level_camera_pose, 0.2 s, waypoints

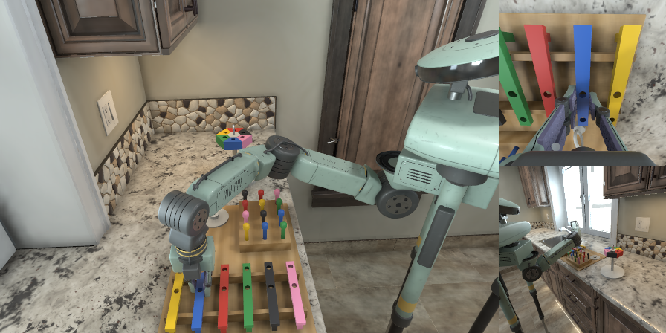R -128 604 468, -1 99 14, -100 0 -4, 20. Base. Camera 654, -1 52 85, 100 2 0
R468651367499599514400500496020 B500500500

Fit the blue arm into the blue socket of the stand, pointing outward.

R468651367499599514400500496012
